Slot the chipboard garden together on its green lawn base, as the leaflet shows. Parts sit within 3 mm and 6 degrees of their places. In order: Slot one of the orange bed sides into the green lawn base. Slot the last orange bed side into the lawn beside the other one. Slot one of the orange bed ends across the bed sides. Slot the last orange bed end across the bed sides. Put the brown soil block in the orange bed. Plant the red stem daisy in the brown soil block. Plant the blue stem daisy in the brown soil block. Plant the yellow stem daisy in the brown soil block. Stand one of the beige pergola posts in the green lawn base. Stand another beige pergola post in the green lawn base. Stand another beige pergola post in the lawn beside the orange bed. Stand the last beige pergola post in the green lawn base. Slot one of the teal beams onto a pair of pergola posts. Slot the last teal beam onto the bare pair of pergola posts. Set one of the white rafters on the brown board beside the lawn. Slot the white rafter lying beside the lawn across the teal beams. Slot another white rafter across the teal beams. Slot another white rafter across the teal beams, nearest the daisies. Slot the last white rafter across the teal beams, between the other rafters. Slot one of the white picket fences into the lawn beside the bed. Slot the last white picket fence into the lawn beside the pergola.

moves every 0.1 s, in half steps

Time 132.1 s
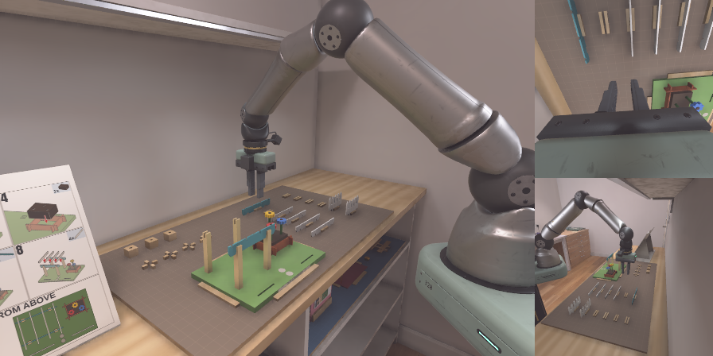C516 R492580475500600500578499437022e533480406

R495534611
R496534602
R498534588
R498532565
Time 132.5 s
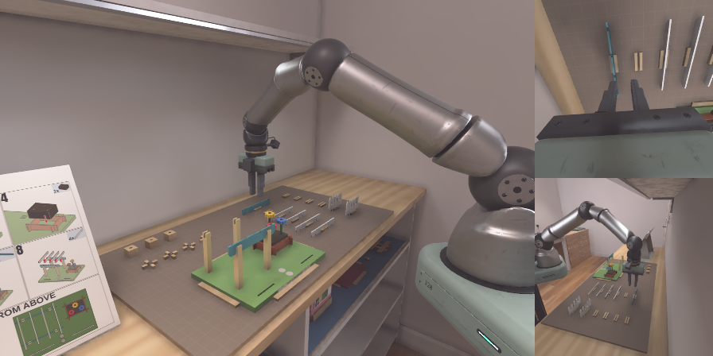C516 R492588498500600500578499437022e530494424

R499526534
R498518514
hold
R498502501
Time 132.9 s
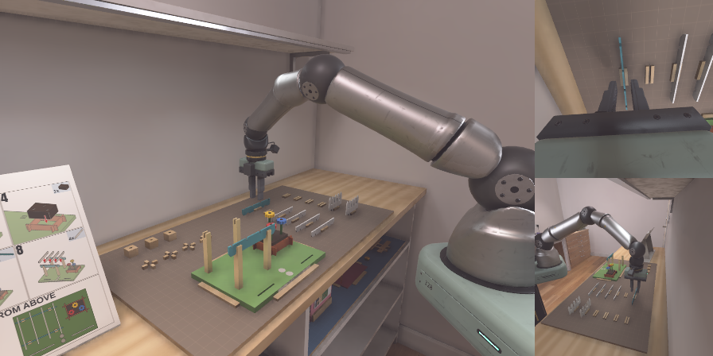C516 R492592503500600500578500437022e530499428

hold
hold
R500516500
R502532499
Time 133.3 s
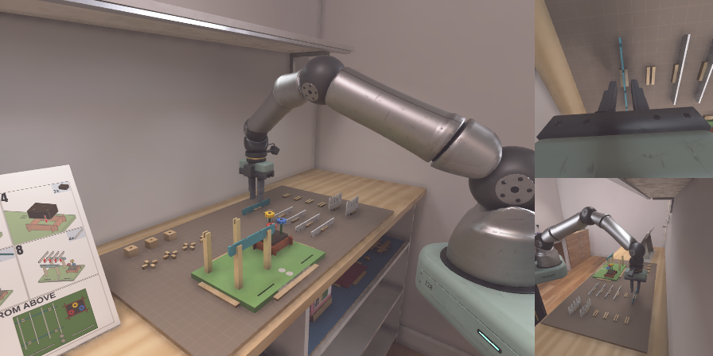C516 R492594503500600500578500437022e530500428

R502536499
R500528500
R500516500
hold
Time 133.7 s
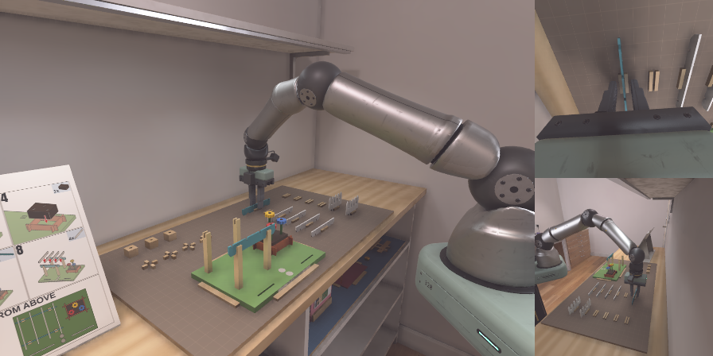C516 R492599503500600500578500437022e529503429

hold
R501500502500500500478
hold
hold
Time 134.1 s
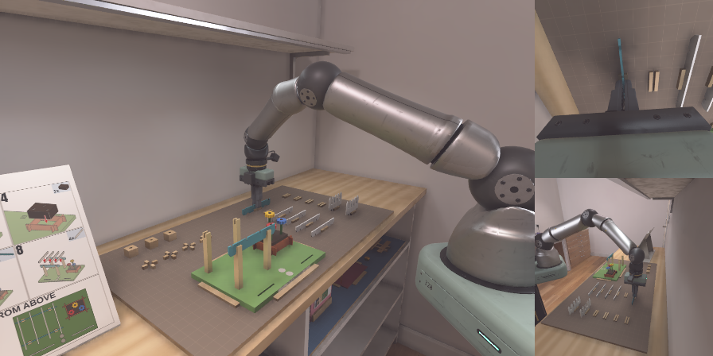C516 R492599503500600500578500437002e529503429

hold
R500498500
R500486500
R500472500
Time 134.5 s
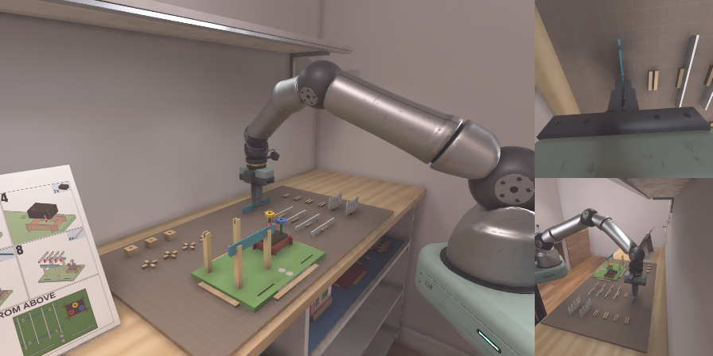C516 R492597503500600500578500437002e529502429

R500458497
R497450492
R491456469
R483464442
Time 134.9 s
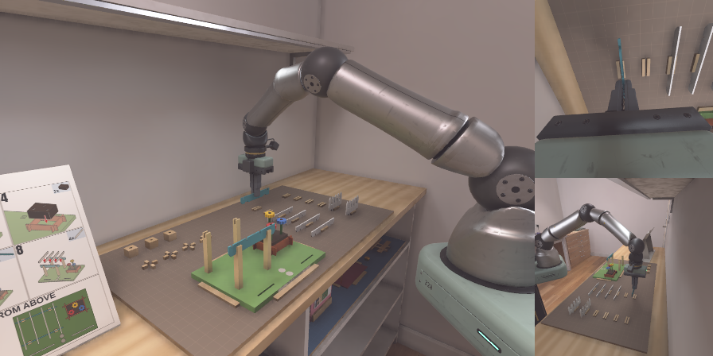C516 R491588498500600500578500437002e530496426

R474464419
R471462405e493454424
R469462400
R468464398
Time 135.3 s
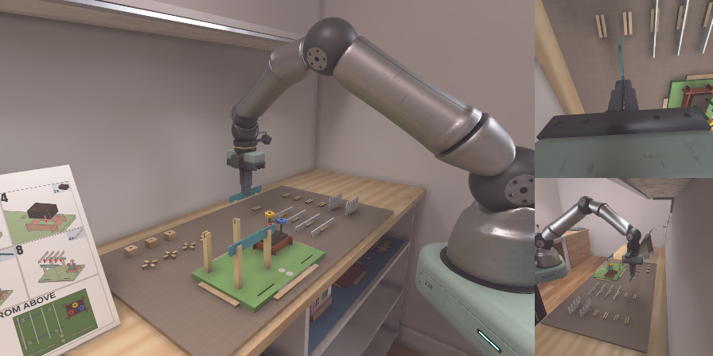C516 R484579477500600500578500437002e530486410

R469464397
R468466395
R467470396
R468470398
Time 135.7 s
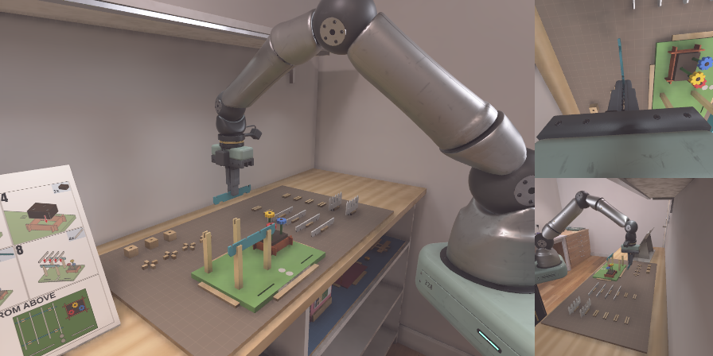C516 R477572454500600500578500437002e532478394

R469472397
R468474395
R468480398
R470486404
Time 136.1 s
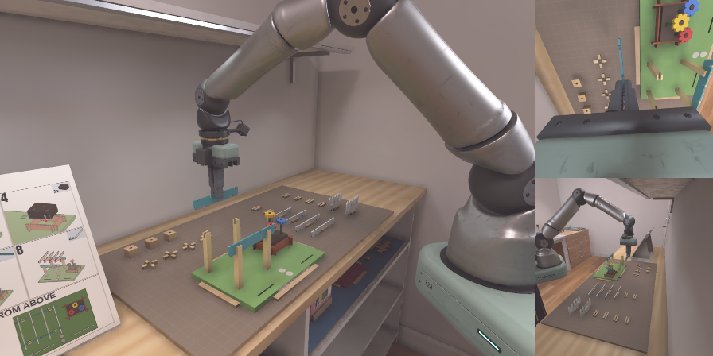C516 R470567432500600500578500437002e535473381

R476500422
R483510442
R489518470
R497520490
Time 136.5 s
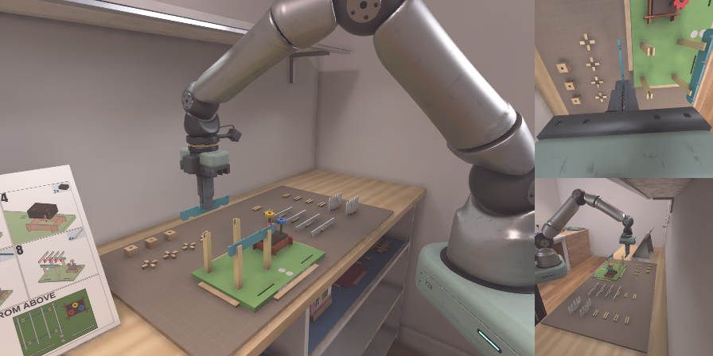C516 R467569421500600500578500437002e535473375

R499514498
R500504500
hold
hold
R509500493
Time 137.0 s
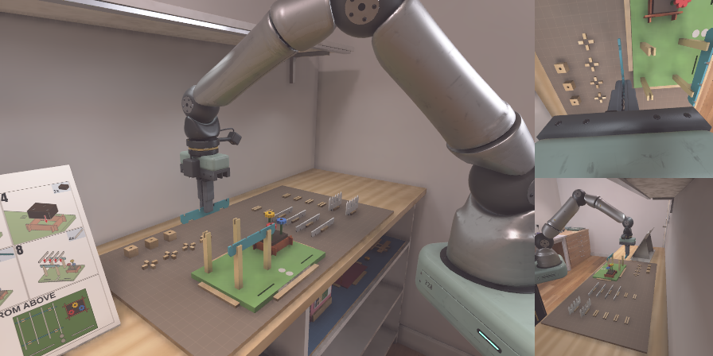C516 R467570421500600500578500437002e535474375

R519502485
R530504476
R535504473
R532504472
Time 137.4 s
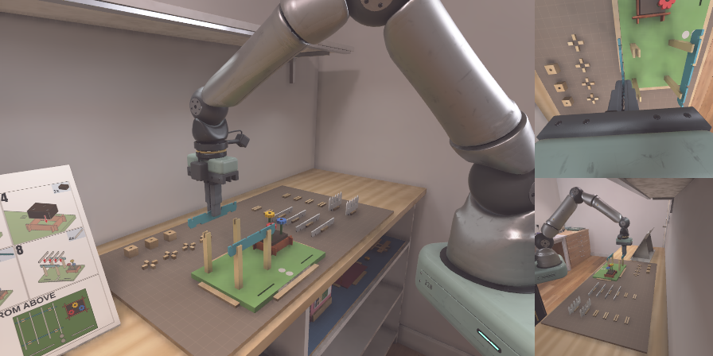C516 R473571417500600500578500437002e539470372

R525504480
R514504489
R506504495
R502508499
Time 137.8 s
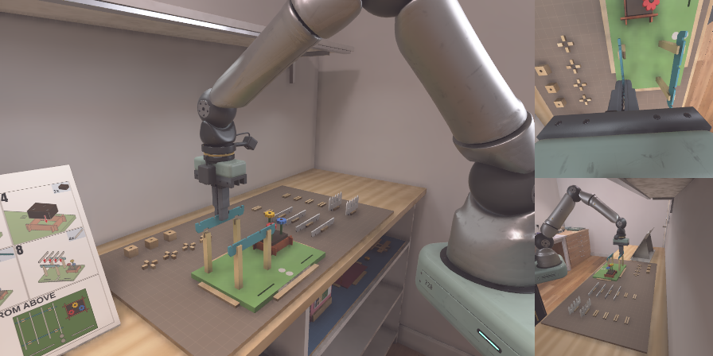C516 R476572414500600500578500437002e542468371

R500512500498500501500
R500512500487500510500
R501510502478500517500
R502510503483500514500
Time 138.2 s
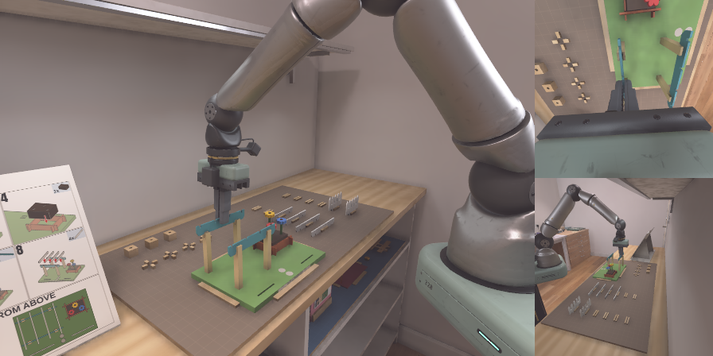C516 R476574414493599492578500437002e543467375

R503512500
R502514499509500493500
R500514500519500485500
R499514498517500486500
